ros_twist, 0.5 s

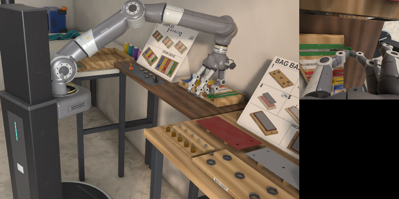R 514 -471 917, -13 5 -99, -93 35 14, 0, tips 0 -10 175, 30 95 177, 0 9 178, -30 95 176. Camera -727 -1152 1406, 72 59 -37, 65 -76 5

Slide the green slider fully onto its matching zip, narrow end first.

twist: {linear: {x: 0.022, y: -0.009, z: -0.002}, angular: {x: 0.00, y: 0.01, z: 0.00}}
gripper: {position: 0.000}
thumb: {thumb_x: 0.000, thumb_y: -0.002, thumb_z: 0.002}
index: {index_x: 0.000, index_y: 0.000, index_z: 0.000}
middle: {middle_x: 0.000, middle_y: -0.002, middle_z: -0.002}
ring: {ring_x: 0.000, ring_y: -0.003, ring_z: 0.000}
